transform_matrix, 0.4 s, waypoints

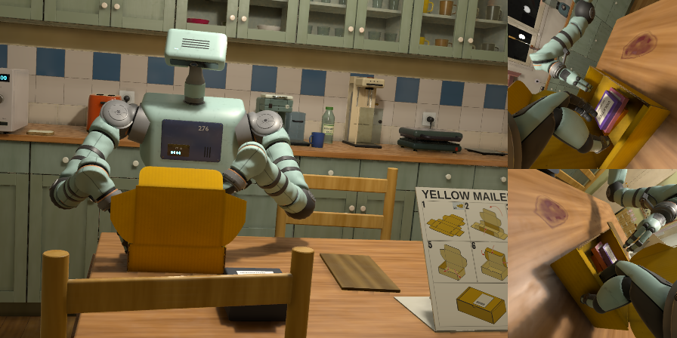R 564 -134 35, 19 2 -98, -9 100 0, 3, tips 14 32 104, 16 48 105, 4 48 104. L 553 57 98, 33 1 -94, -3 100 0, 38, tips 13 -15 105, 18 -65 105, 3 -66 105. Base. Camera 2028 -8 460, -98 11 -14, 10 99 8
right matrix: -0.977 -0.094 0.189 0.564 -0.091 0.996 0.021 -0.134 -0.190 0.004 -0.982 0.035; gripper: 0.003; thumb: 0.014 0.032 0.104; index: 0.016 0.048 0.105; middle: 0.004 0.048 0.104
left matrix: -0.944 -0.034 0.327 0.553 -0.031 0.999 0.014 0.057 -0.327 0.004 -0.945 0.098; gripper: 0.038; thumb: 0.013 -0.015 0.105; index: 0.018 -0.065 0.105; middle: 0.003 -0.066 0.105
base: 0.000 0.000 0.000

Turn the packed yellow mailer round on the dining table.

right matrix: -0.978 -0.092 0.189 0.564 -0.089 0.996 0.021 -0.134 -0.190 0.004 -0.982 0.035; gripper: 0.000; thumb: 0.017 0.060 0.089; index: 0.017 0.028 0.095; middle: 0.004 0.040 0.100
left matrix: -0.948 -0.034 0.315 0.555 -0.030 0.999 0.016 0.086 -0.316 0.006 -0.949 0.089; gripper: 0.025; thumb: 0.013 -0.021 0.105; index: 0.018 -0.057 0.105; middle: 0.003 -0.058 0.105
